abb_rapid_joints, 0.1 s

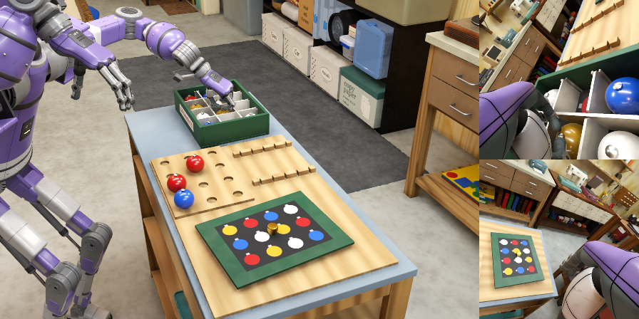R joints 136 54 -50 100 -100 113 -141, 489 -271 408, 0 0 -100, 100 0 0, 96, tips 15 -12 123, 21 106 124, 4 106 125, -13 107 122. L joints 100 85 -79 116 53 -51 32, 507 390 62, 7 20 -98, -99 15 -5, 4, tips 18 -32 107, 19 -58 108, 7 -45 63, -10 -43 56. Torso joints 349. Base. Camera 1016 -1058 825, -26 81 -53, 96 29 -2
T_ROB_R: MoveAbsJ [136.4,54.1,-49.8,99.8,-100.0,113.0,-140.9], vmax, fine, tool0;
T_ROB_R: g_MoveTo 96.0;
T_ROB_R: Set_thumb [15.0,-12.0,123.1];
T_ROB_R: Set_index [21.1,105.6,124.2];
T_ROB_R: Set_middle [4.0,106.3,125.3];
T_ROB_R: Set_ring [-12.5,106.7,121.6];
T_ROB_L: MoveAbsJ [100.4,85.3,-78.9,115.7,53.0,-50.8,31.6], vmax, fine, tool0;
T_ROB_L: g_MoveTo 3.9;
T_ROB_L: Set_thumb [17.7,-32.4,106.6];
T_ROB_L: Set_index [19.3,-58.0,108.1];
T_ROB_L: Set_middle [6.7,-44.5,62.8];
T_ROB_L: Set_ring [-10.1,-42.7,56.3];
Set_torso [348.9];
Set_base [0.0,0.0,0.0];

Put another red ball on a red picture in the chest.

T_ROB_L: g_MoveTo 6.2;
T_ROB_L: Set_thumb [17.7,-32.0,106.7];
T_ROB_L: Set_index [18.4,-61.3,108.1];
T_ROB_L: Set_middle [6.8,-43.9,69.1];
T_ROB_L: Set_ring [-10.1,-41.1,62.0];
